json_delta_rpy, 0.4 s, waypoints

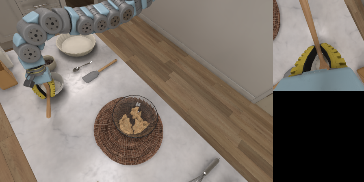R 799 -245 106, 23 19 -96, 73 -68 4, 13. Base. Camera 983 197 720, -55 -12 -83, -40 91 13

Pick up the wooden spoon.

{"arm": {"position": {"x": -6.7, "y": -7.9, "z": -18.5}, "rotation": {"roll": 3.3, "pitch": -3.3, "yaw": 0.5}, "grip": 0.11}, "base": {"forward": -0.3, "left": -0.5, "turn_left": 0.0}}
